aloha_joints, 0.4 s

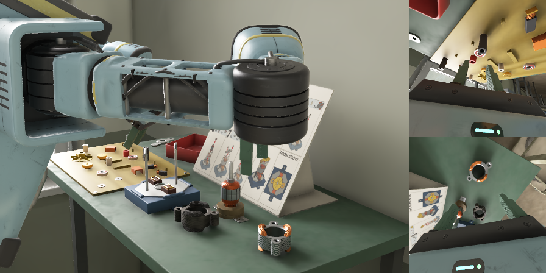R joints 117 69 -83 124 -88 95 -65, 415 -319 160, 0 0 -100, -87 -50 0, 94. L joints 117 30 -107 90 88 -102 0, 490 246 48, -25 44 -86, -87 -49 0, 38. Torso joints 382. Base. Camera -297 -1055 500, 60 75 -28, 78 -63 0
[2.036, 0.522, -1.865, 1.565, 1.536, -1.786, -0.001, 0.35, 2.042, 1.210, -1.453, 2.168, -1.530, 1.650, -1.133, 0.86, 0.382, 0.000, 0.000, 0.000]

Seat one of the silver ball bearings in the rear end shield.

[1.997, 0.513, -1.874, 1.542, 1.507, -1.757, -0.003, 0.35, 2.042, 1.210, -1.452, 2.168, -1.530, 1.650, -1.132, 0.86, 0.382, 0.000, 0.000, 0.000]
